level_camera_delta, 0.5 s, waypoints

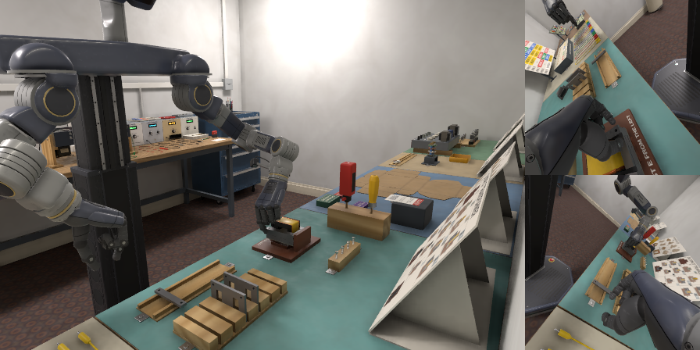R -303 316 595, 3 100 3, 61 -4 79, 15, tips 15 26 124, 16 68 126, 6 44 74, -10 40 66, -21 39 59. L 14 412 961, 12 99 5, 55 -11 83, 16, tips 15 -25 124, 15 -68 125, 7 -43 68, -10 -41 61, -22 -40 55. Base. Camera 479, 0 25 97, 100 2 0

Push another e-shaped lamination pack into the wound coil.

R500500500500500500499t500500500i500500500m500500501r500500500l500500501 L480452490500507500499t500500500i500500500m499500505r500500505l500500504 B500500500
